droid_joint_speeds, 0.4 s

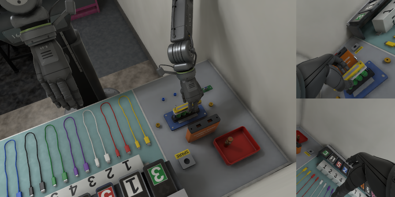R joints 137 5 -113 101 -84 67 -87, 468 75 379, 0 0 -100, 100 0 0, 81, tips 13 -10 103, 18 89 104, 3 90 105, -11 90 102, -24 88 86. L joints 53 80 -77 107 48 -38 45, 492 393 89, 1 1 -100, -100 1 -1, 27, tips 12 -20 104, 20 -59 105, 5 -59 105, -8 -35 48, -18 -34 45. Torso joints 782. Base. Camera 805 147 774, -50 16 -85, 39 92 -6

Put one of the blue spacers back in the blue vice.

[0.00, 0.00, 0.00, 0.00, 0.00, 0.00, 0.00, 0.00, 0.000, 0.000, 0.000, 0.000, 0.000, 0.000, 0.000, 0.000, 0.000, 0.000, 0.000, 0.000, 0.000, 0.000, 0.000, 0.06, 0.06, 0.04, 0.09, 0.09, -0.09, -0.05, 0.63, 0.000, 0.000, 0.000, 0.000, 0.000, 0.000, 0.003, -0.002, 0.000, 0.000, 0.001, 0.007, 0.001, 0.000, 0.006, 0.000, 0.000, 0.000, 0.000]
